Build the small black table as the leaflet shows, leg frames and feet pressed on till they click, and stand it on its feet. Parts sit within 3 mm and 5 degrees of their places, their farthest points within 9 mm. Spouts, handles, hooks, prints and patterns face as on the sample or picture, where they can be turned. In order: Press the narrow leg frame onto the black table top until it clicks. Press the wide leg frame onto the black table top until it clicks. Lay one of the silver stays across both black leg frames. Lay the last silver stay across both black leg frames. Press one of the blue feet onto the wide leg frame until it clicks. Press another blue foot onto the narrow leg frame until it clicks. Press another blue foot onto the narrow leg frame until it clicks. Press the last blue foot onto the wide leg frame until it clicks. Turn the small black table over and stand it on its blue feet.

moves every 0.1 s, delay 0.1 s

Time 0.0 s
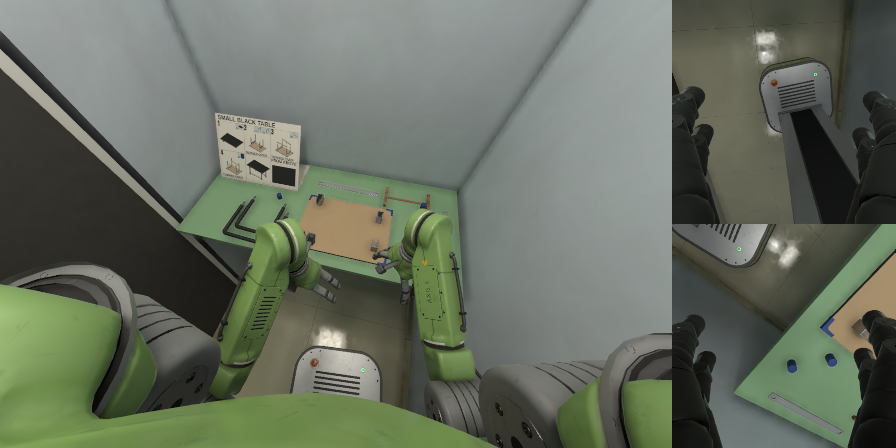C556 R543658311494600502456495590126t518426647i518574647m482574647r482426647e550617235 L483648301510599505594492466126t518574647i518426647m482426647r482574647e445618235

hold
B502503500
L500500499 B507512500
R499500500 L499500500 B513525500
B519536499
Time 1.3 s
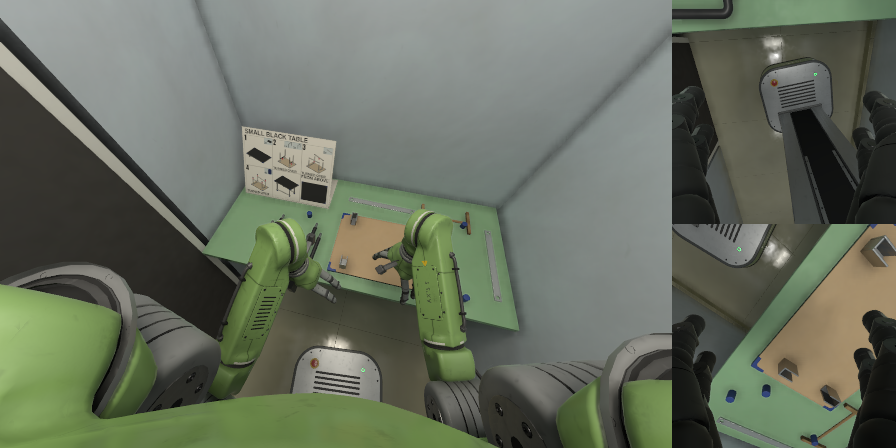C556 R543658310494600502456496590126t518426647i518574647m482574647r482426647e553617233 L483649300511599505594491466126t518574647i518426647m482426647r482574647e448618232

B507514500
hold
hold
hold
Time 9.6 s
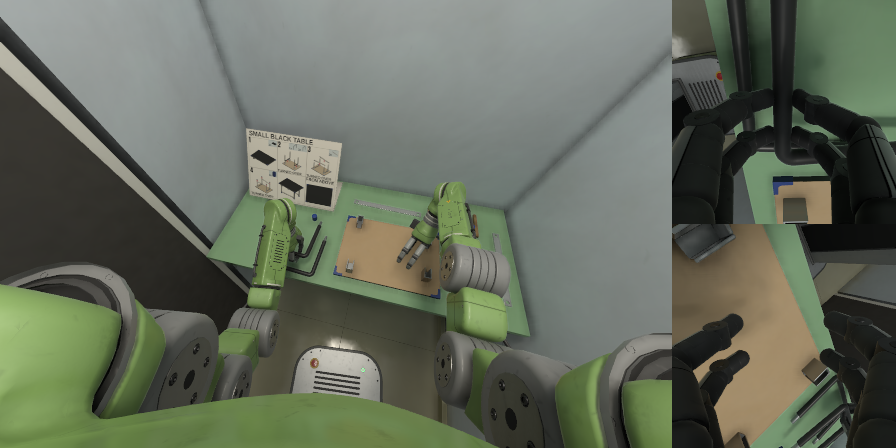C556 R564680334465584459445446437066t518459646i518541646m482541646r482459647e566603290 L461689346500600500530500595010t518512646i518486645m482486645r482512645e454638270

L500491500
Li500540474m500539475r500461474
hold
hold
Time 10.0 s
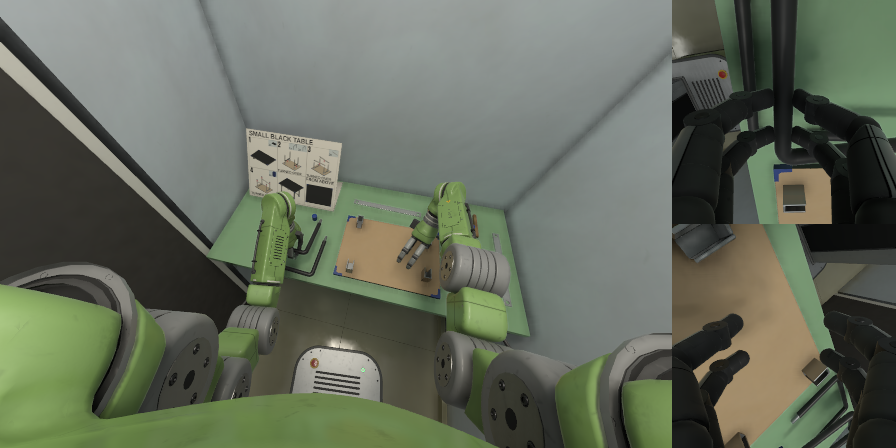C556 R564680334465584459445446437066t518459646i518541646m482541646r482459647e566603290 L461684346500600500530500595010t518512646i518486645m482487645r482512646e454637270

R501496505e501503506 Le500499501
R502494514e503504514 Le500498501
R502494525
R503496532
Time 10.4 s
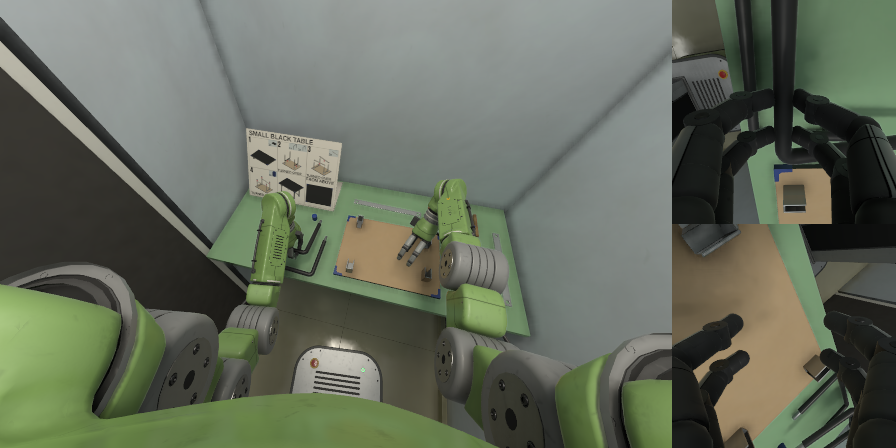C556 R564679337465584459445446437066t518459646i518541646m482541646r482459647e566603292 L461684346500600500530500595010t518512646i518486645m482487645r482513646e454636271

R503499527 Li500539476m500538477r500460473
R502503516
R500503505
R500500500
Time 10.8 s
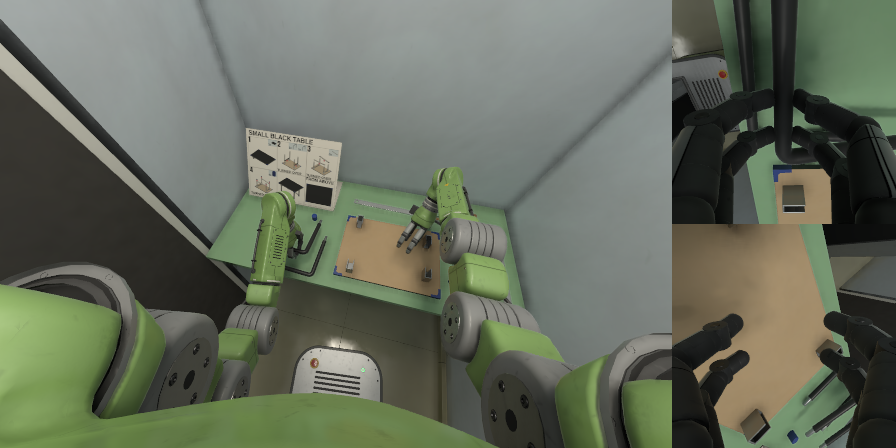C556 R565679348465583458445445437066t518459646i518541646m482541646r482459647e568600303 L461684346500600499530501595010t518512646i518486645m482487645r482513646e454636270

Re500512497 Le500499501
hold
hold
hold
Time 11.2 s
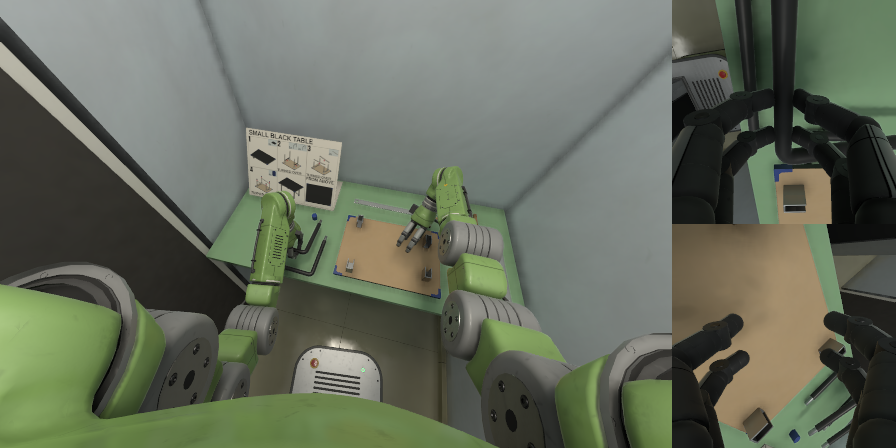C556 R565678349465584459445446437066t518459646i518541646m482541646r482459647e568603303 L461683346500600500530500595010t518512646i518486645m482487645r482513646e454635270

Re501494503 L503498495502501499500e500495494
L507495490505501498500e500497485
L514490482508502496500e499503472
L522486474511504494500
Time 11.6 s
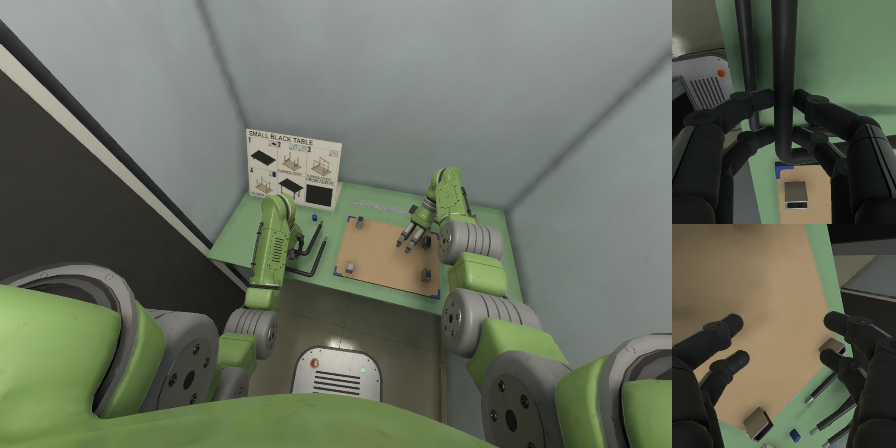C556 R565680349465584458445446437066t518459646i518541646m482541646r482459647e568603303 L463684344502600502531497595010t518512646i518486645m482487645r482513646e454635266

L529483468514505493500t500469481r500460472
L534482464516505492500
L538482464516505491500
L540483466515505491500
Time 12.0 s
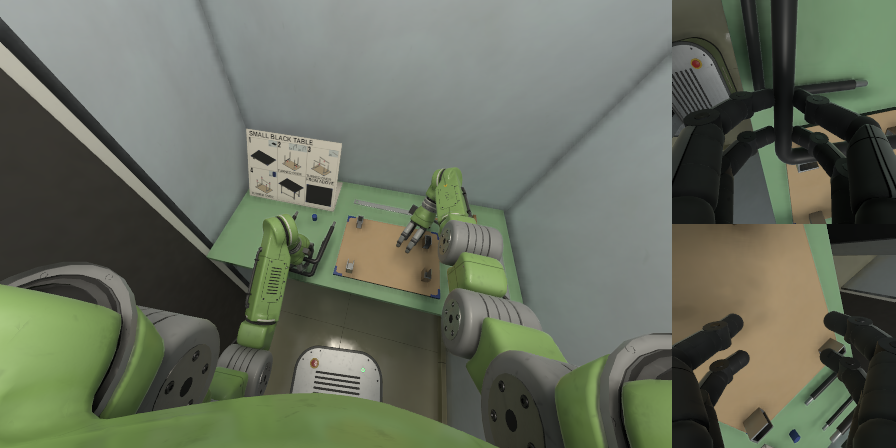C556 R565680349465584459445446437066t518459646i518541646m482541646r482459647e568603304 L475678332512597521535476590010t519512646i518486645m482487645r482513646e452638246

L542485468515505491500
L543488470515505491500
L545490472515505491500
L548492474514505491500
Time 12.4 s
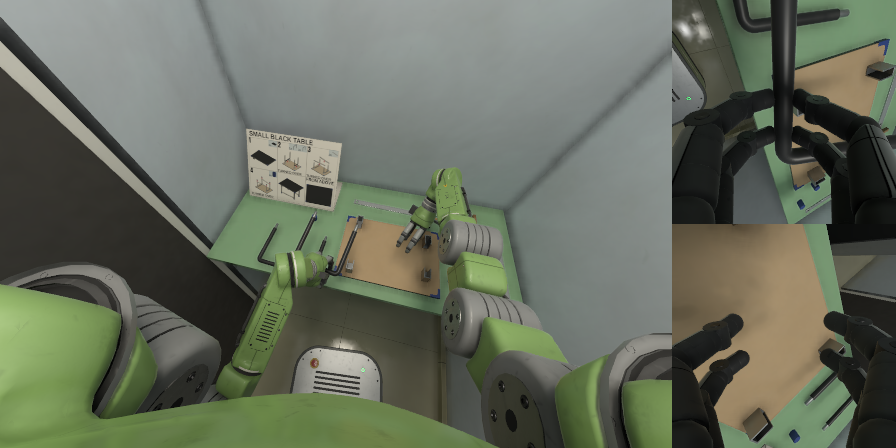C556 R565680349465584458445446437066t518459646i518541646m482541646r482459647e568603304 L492671319525588540537453580010t519512646i518486645m482487645r482513646e441637229

L550496478514505492500
L551500482514505492500
L553503487514505492500
L554506493514505492500
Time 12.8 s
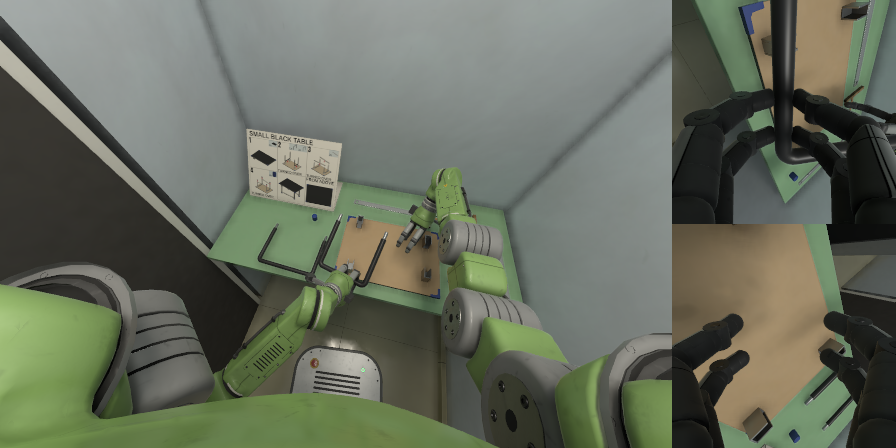C556 R565680349465584459445446437066t518459646i518541646m482541646r482459647e569603304 L514669310538575554536434566010t519512646i518486645m482487645r482513646e428637232

L554509499515506492500i500539477m500537478r500459471
L553512503515506492500
L552514509514505492500
L549515514514505492500
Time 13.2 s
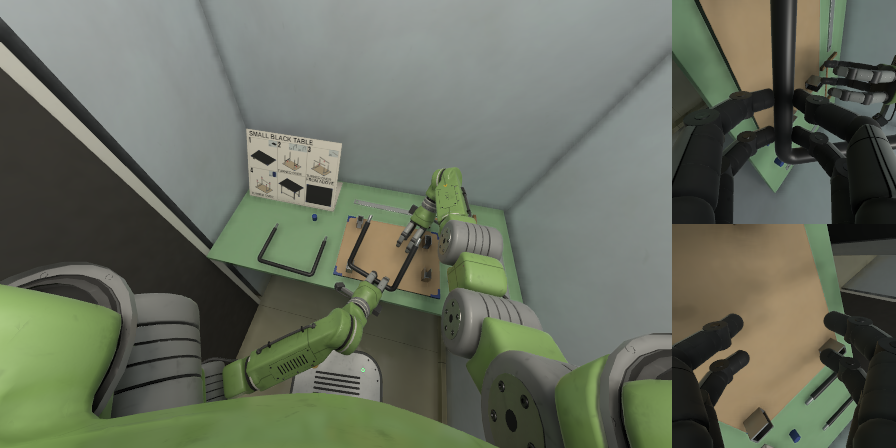C556 R565680349465584459445446437066t518459646i518541646m482541646r482459647e568603304 L536672309550558564531418549010t519512646i518486645m482487645r482513646e433642242

L543515517514505493500
L536513517512504494500
L525509513509503496500
L515506509506502497500
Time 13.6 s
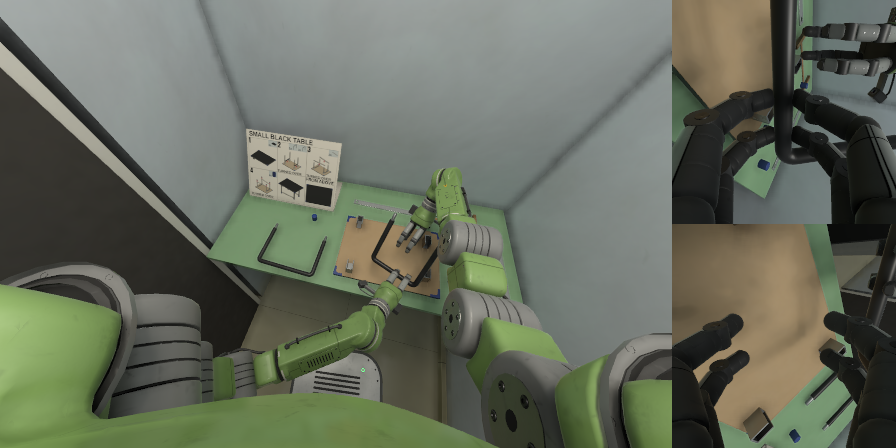C556 R565680349465584459445446437066t518459646i518541646m482541646r482459647e568603304 L555678316560539570524408531010t519512646i518486645m482487645r482513646e445645247

L506503504
hold
L499499500
hold
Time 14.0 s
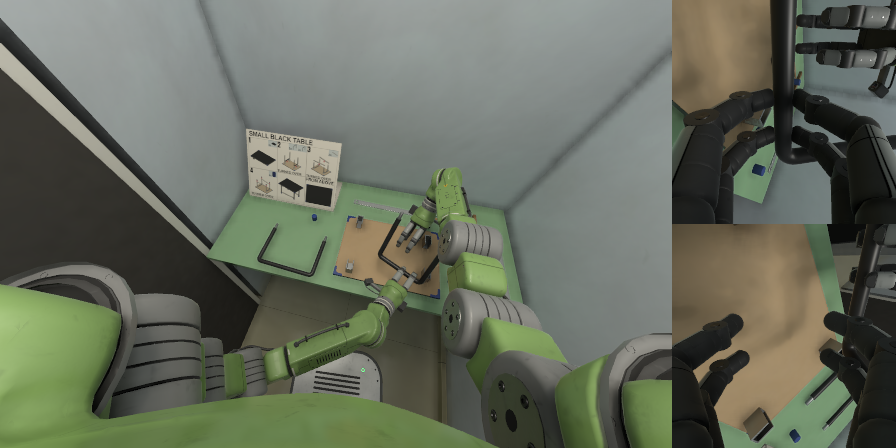C556 R565680349465584459445446437066t518459646i518541646m482541646r482459647e568603304 L559680318562534571522406526010t519512646i518486645m482487645r482513646e449646248

R499499498t500503500i500497500m500497500r500503500
R496497494t500505500i500495500m500495500r500505500
R492495489t500505500i500495500m500495500 L500499499
R485492480501500499500t500505500i500495500m500495500r500505500
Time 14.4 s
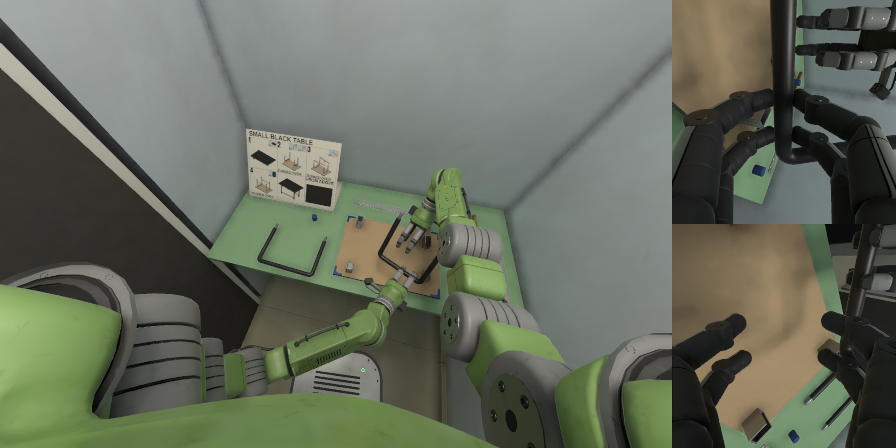C556 R564679348465584459445446437060t518462646i518538647m482538647r482462647e568603303 L559680318562535571522406526010t519512646i518486645m482487645r482513646e449646248

R480489472501500498500t500505500i500495500m500495500r500505500
R477488468501500498500t500505500i500495500m500495500r500505500
R478489469501500498500t500505500i500495500m500495500r500505500
R481496473t500505500i500495500m500495500r500505500 Lt500469480m500537479r500459470
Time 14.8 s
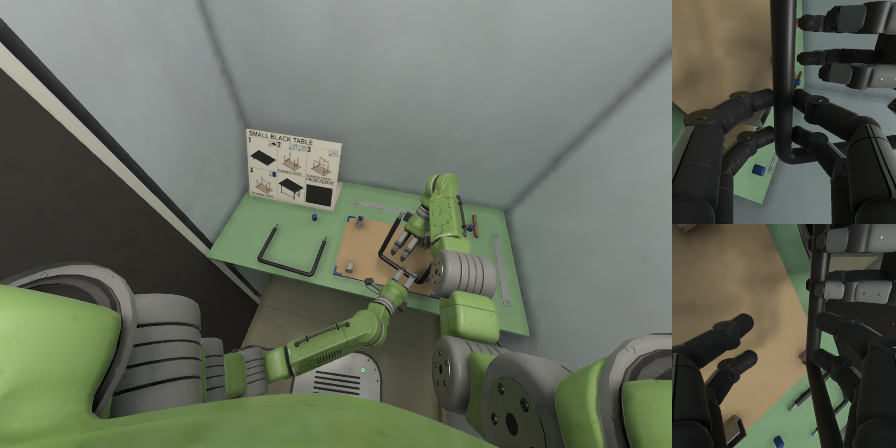C556 R557675337467586461443449436049t518468646i518533647m482533647r482467647e562607289 L560680318562534571522406526010t519512646i518486645m482487645r482513646e449646248

R485503479500500499500t500505500i500495500m500495500r500505500
R489509486t500505500i500495500m500495500r500505500
R492511491t500505500i500495500m500495500r500505500
R495509494t500505500i500495500m500495500r500505500
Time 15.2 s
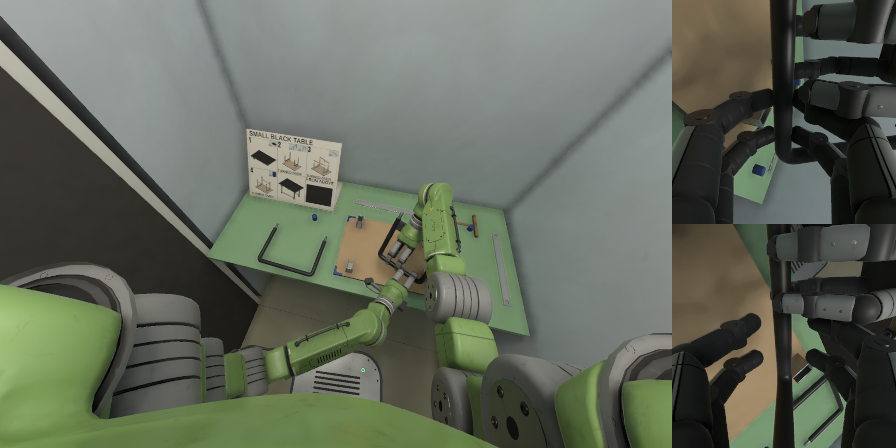C556 R551676330469587462442450435038t518474646i518528647m482528647r482472647e558610279 L560680319562534571522406526010t519512646i518486645m482487645r482512646e449646249

R497505496t500505500i500495500m500495500r500505500
Rt500505500i500495500m500495500r500505500
R499500498t500505500i500495500m500495500r500505500
Rt500505500i500495500m500495500r500505500
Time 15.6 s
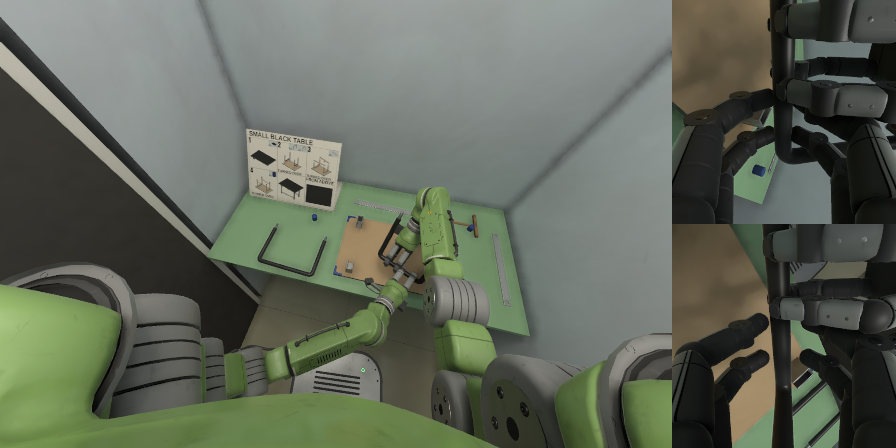C556 R550679328468587461442450436025t518481646i518521647m482521647r482479647e557612278 L560680319562534571522406526010t519512646i518486645m482487645r482512646e449646248

Rt500502500i500495500m500495500r500505500
Rt500499500i500495500m500495500r500505500
Ri500495500m500495500r500505500
Ri500495500m500495500r500501500
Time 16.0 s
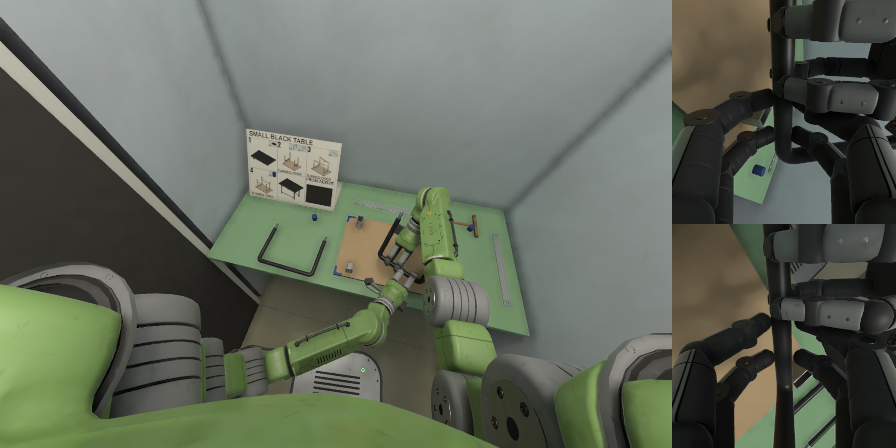C556 R550679328468587461442450435018t518482647i518516647m482515647r482483647e557612278 L560680318562534571523406526010t519512646i518486645m482487645r482512646e449646248

Ri500495500m500495500
Ri500494500m500500499r500500499
Ri500497500
Rt500512495i500483492m500483492r500519492
Rt500523489i500469481m500467482r500535482
Rt500530484i500459470m500459473r500544472 Li500539478m500537480r500459469
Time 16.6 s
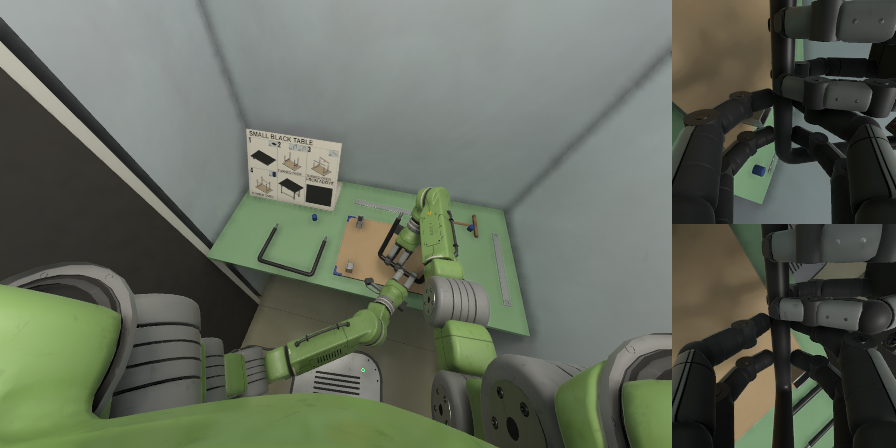C556 R550679328468586461442450436012t518483646i518511647m482511645r482484646e557612277 L560680319562534571522406526010t519512646i518486645m482487645r482512646e449646248

hold
hold
hold
R499499499502500498500 Lt500483491i500522491m500520491r500476487
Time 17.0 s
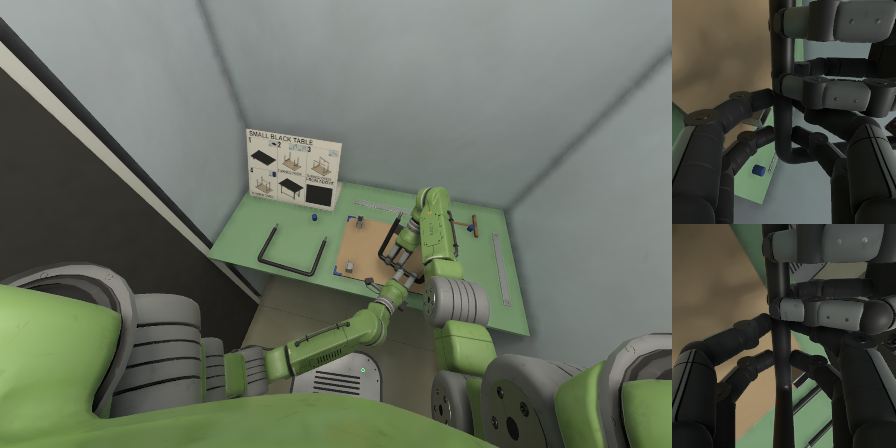C556 R550679328468587461442450435010t518485645i518511646m482511645r482485646e557612277 L560680319562535571523406526010t519512646i518486645m482487645r482512646e449646248

R499499498505500496500 Lt499500500i500501500m500501500r500499500
R498499497509499493500 Lt500501500i500499500m500499500r500501500
R497498497512499490500 Lt500501500i500499500m500499500r500501500
R497498496515500488500 Lt500501499i500499499m500499499r500501499
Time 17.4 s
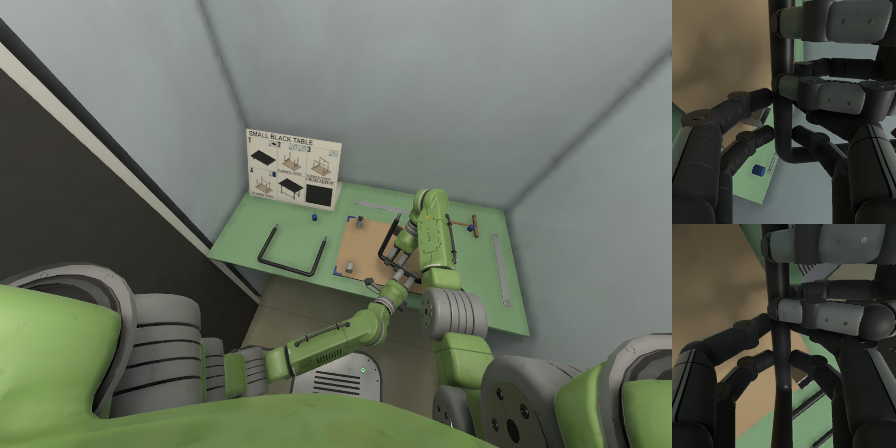C556 R550679328475592469439461431010t518484645i518510646m482511645r482485646e555615272 L559680318562534571522406526014t518514647i518483646m482484646r482515647e449646248

R497498496516500488500 L498499499t500502499i500499499m500499499r500502499
R498498497515500488500 L496498496t500510500i500492500m500492500r500509500
R498499497514500489500 L492496491t500518500i500486500m500486500r500514500
R498500497511500491500 L485492483t500525500i500482501m500482501r500518501
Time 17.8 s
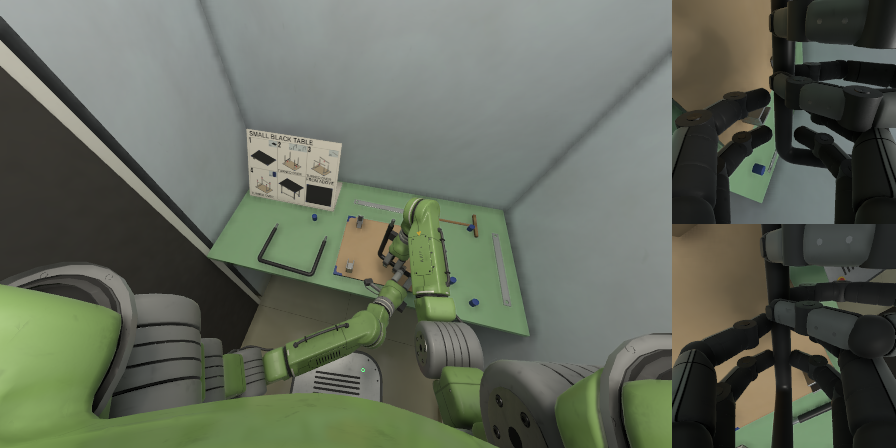C556 R550679328493599491435488425010t518485645i518510646m482511645r482485646e551620259 L559679318562534571522406526025t518519646i518479646m482480646r482520646e448646248

R499499498508499494500 L478488476t500523499
R501499499504498497500 L472486472498500501500t500517498i500493500r500509500
R503499500501495500500 L467487474496499502500i500498500r500504500
R506500502500491500500 L462492484493497503500t500503500
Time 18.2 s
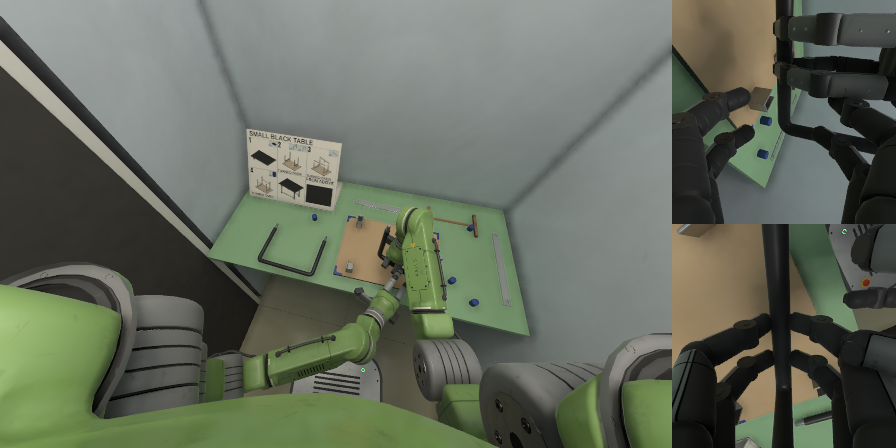C556 R550679328500600500435500424010t518485645i518510646m482511645r482485646e550623251 L549674308561536570524407528065t518545645i518464646m482465647r482535647e438644246

R509501502500487501500i500461472 L458497495489496505500t501497501
R511501503500483500500 L457502506486495507500t500491502
R512500503500481500500 L455505514485494509500t500490501
R513500503500480500500 L454507517485494509500t500493501
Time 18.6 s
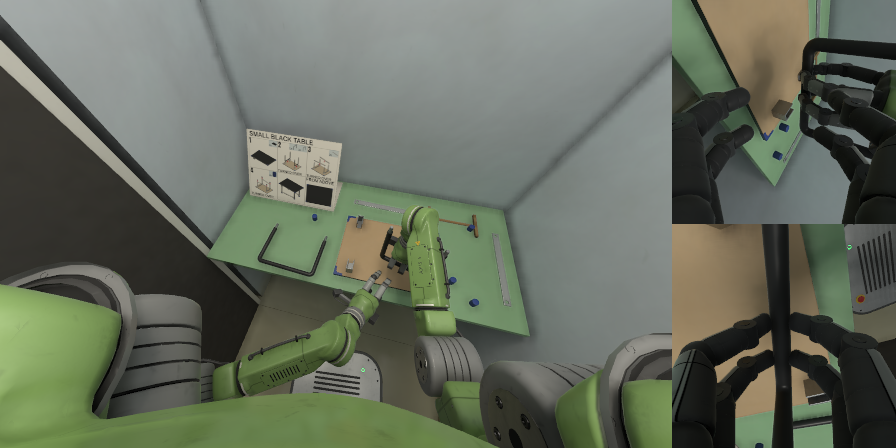C556 R554680329500600500453500412010t518485645i518510646m482511645r482485646e551623253 L531674307553553566529415544062t518541646i518464646m482464647r482536647e426640241

R513500503501480500500 L454507518484494509500
R513500503501481500500 L454507519484494509500
R513500504500481500500 L454507519484494509500
R513500504500481500500 L455509519484495510500
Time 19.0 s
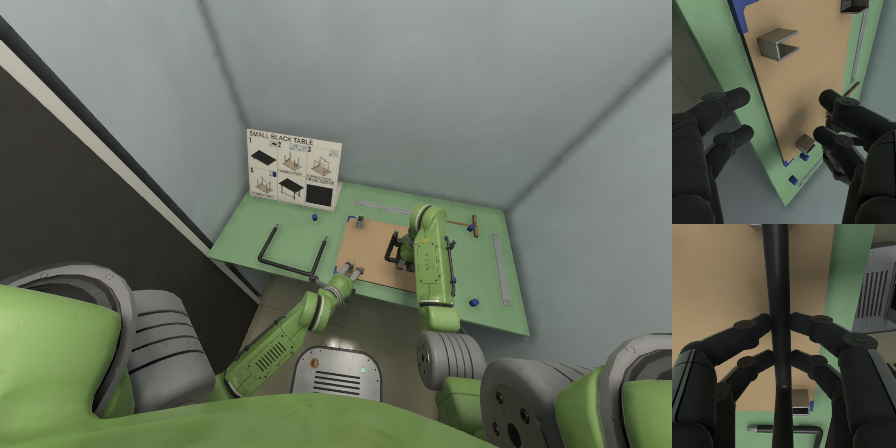C556 R560680331499600500480500402010t518485645i518510646m482511645r482485646e552622254 L511678315540573555535432565057t518537647i518464646m482464647r482536647e428637230

R513500504500480500500 L455510520484495510500
R513500504501480499500 L455510520484494510500
R513500503501480499500 L454510519484494510500
R512501503500481500500 L453511519484494510500
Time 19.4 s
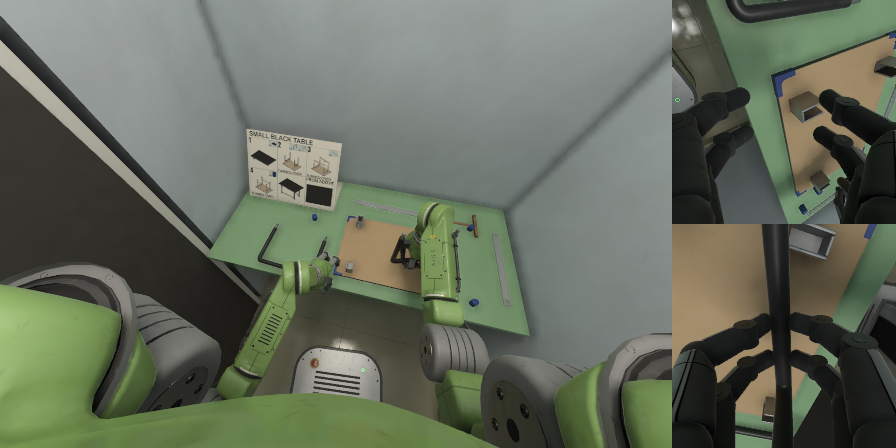C556 R565681333500600500510500400010t518485645i518510646m482511645r482485646e553620257 L491682323526589538537455581057t518536647i518464646m482464647r482536647e442639229

R512500503500481500500 L453512519484494510500
R513500503500481499500 L454513518484494510500
R513500503500480499500 L455514517484494511500
R512500503500480500500 L458514515485495510500
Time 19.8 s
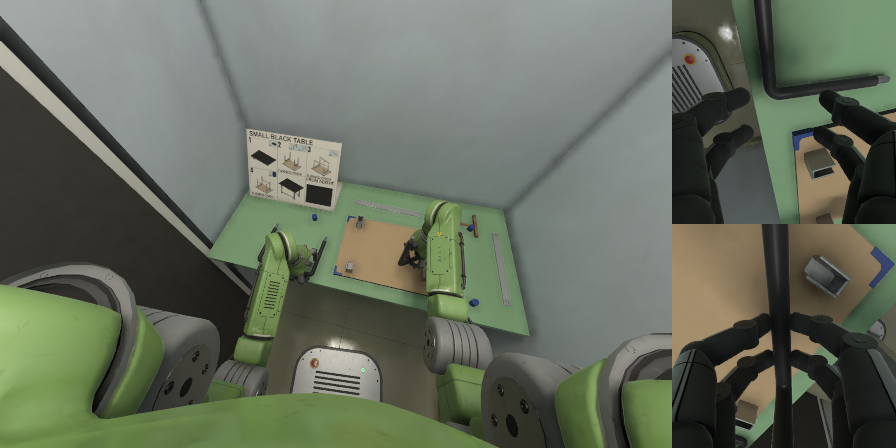C556 R571682335500600499537500407010t518485645i518510646m482511645r482485646e555619259 L472688331512598518534479592057t518536647i518464646m482464647r482536647e451640243

R512500504501481500500 L464513512487495509500
R513501503501481500500 L474510507491496507500
R513500503501480500500 L484506503494498505500
R512501502500480500500 L492502501
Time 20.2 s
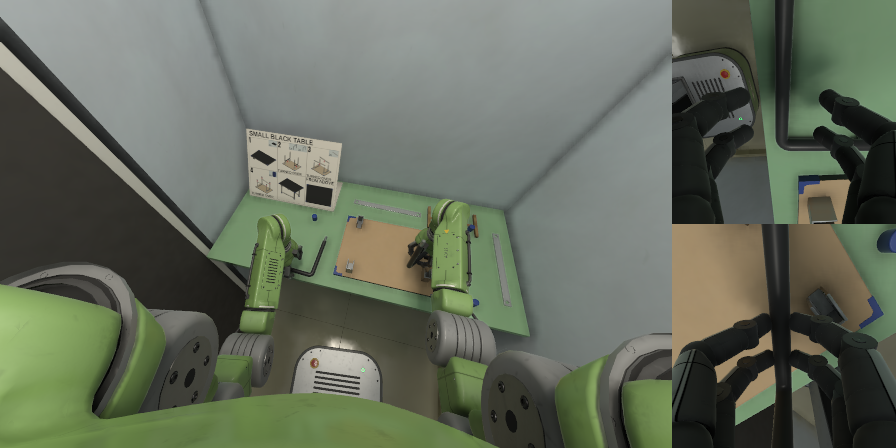C556 R577682336499600500563500422010t518485645i518510646m482511645r482485646e557618261 L458693335501600501530498596057t518536647i518464646m482464647r482536647e453639256

R513501503500481499500
R513502503500481499500
R512502503501481500500
R512503503501481500500i500461474m500460473r500542472
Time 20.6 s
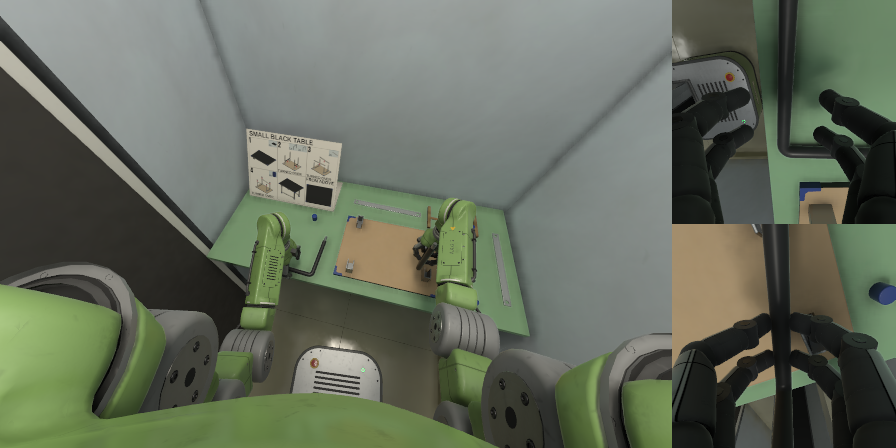C556 R582684338500600499582500443010t518485645i518510646m482511645r482485646e559617264 L457693335500600500529500596057t518536647i518464646m482464647r482536647e453638258

R511503503501481500500
R510504502500482500500
R508504502500485499500
R505503501500489499500
